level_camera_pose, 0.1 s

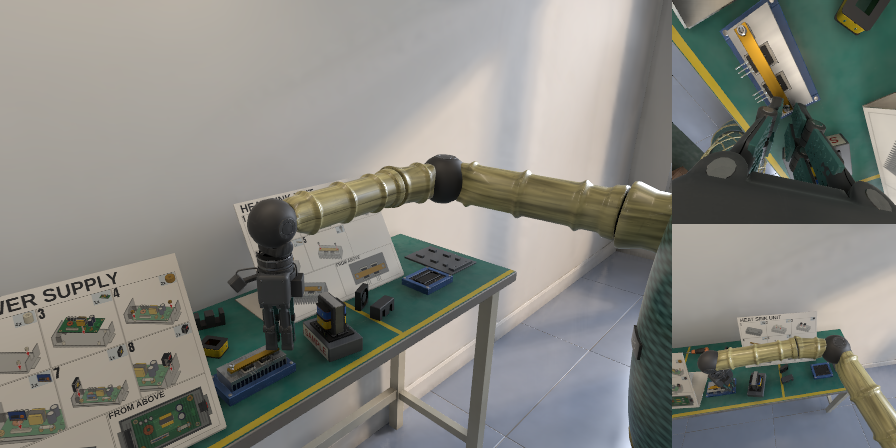R -116 493 753, 0 100 0, 6 0 100, 15. Base. Camera 566, -1 33 94, 100 2 0
R471623438500600500506500600015 B500500500

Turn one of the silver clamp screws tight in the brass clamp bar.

R471623439500600500477500597015
